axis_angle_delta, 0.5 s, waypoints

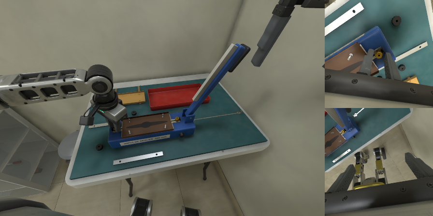R 358 -184 397, 0 0 -100, 0 -100 0, 110. L 355 236 106, -3 10 -99, 39 92 8, 25. Base. Head 9 47. Camera 119 13 495, 67 11 -73, 16 -99 0

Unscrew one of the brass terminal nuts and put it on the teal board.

left position: 0.0 0.0 0.0; rotation: -0.25 -0.07 0.97 0.1; gripper: 0.0
base: 0.0 0.0 0.0
head: -0.1 -0.1
